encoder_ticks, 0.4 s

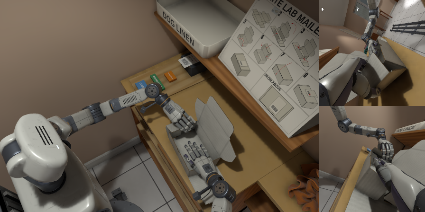R joints 36 46 -50 95 111 -48 -58, 508 -103 807, 1 47 -88, 29 85 45, 28, tips 50 105 74, 27 143 97, 4 153 102, -17 142 101, -40 123 85. L joints 40 28 -33 88 90 -68 -82, 588 61 873, 38 -40 -83, 24 91 -32, 59, tips 17 -10 124, 20 -85 125, 4 -85 125, -12 -88 121, -28 -85 109. Torso joints 639. Base. Camera 189 -404 1894, 30 50 -81, 79 -60 -8
2454,2576,1483,3125,3316,1502,1386,28,50,105,74,27,143,97,4,153,102,-17,142,101,-40,123,85,2508,2361,1670,3048,3076,1278,1117,59,17,-10,124,20,-85,125,4,-85,125,-12,-88,121,-28,-85,109,639,0,0,2048

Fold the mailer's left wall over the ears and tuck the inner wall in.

2434,2564,1491,3099,3341,1495,1351,28,51,105,74,27,143,98,4,153,103,-17,145,97,-40,122,86,2510,2355,1669,3037,3080,1277,1110,44,18,-22,123,20,-82,125,4,-85,125,-12,-86,121,-28,-86,109,638,0,0,2048
